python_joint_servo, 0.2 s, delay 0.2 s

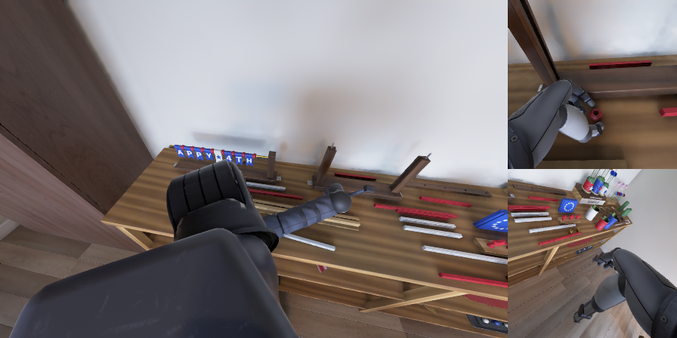R joints 72 48 -49 121 -121 102 -124, 511 -201 1177, 0 0 -100, 100 0 0, 96, tips 15 -12 123, 21 106 124, 4 106 125, -13 107 122, -28 104 102. L joints 10 11 -3 94 -21 -68 93, 592 343 855, 53 -14 -84, -26 -97 0, 22, tips 15 -21 124, 15 -73 126, 6 -43 74, -10 -40 66, -21 -39 60. Torso joints 775. Base. Head 70 46. Camera 78 76 1488, 24 65 -72, 94 -34 0
right.servo_j([1.259, 0.839, -0.851, 2.113, -2.119, 1.788, -2.156])
right.gripper.move(0.096)
right.move_thumb(0.015, -0.012, 0.123)
right.move_index(0.021, 0.106, 0.124)
right.move_middle(0.004, 0.106, 0.125)
right.move_ring(-0.013, 0.107, 0.122)
right.move_little(-0.028, 0.104, 0.102)
left.servo_j([0.170, 0.200, -0.052, 1.640, -0.363, -1.182, 1.625])
left.gripper.move(0.022)
left.move_thumb(0.015, -0.021, 0.124)
left.move_index(0.015, -0.073, 0.126)
left.move_middle(0.006, -0.043, 0.074)
left.move_ring(-0.010, -0.040, 0.066)
left.move_little(-0.021, -0.039, 0.060)
torso.move(0.775)
base.move(0.000, 0.000, 0.000)
head.move(1.222, 0.801)

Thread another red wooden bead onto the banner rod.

left.servo_j([0.170, 0.198, -0.053, 1.643, -0.365, -1.185, 1.624])
left.gripper.move(0.015)
left.move_thumb(0.015, -0.025, 0.124)
left.move_index(0.015, -0.067, 0.126)
left.move_middle(0.006, -0.044, 0.074)
left.move_little(-0.021, -0.039, 0.059)
head.move(1.220, 0.800)
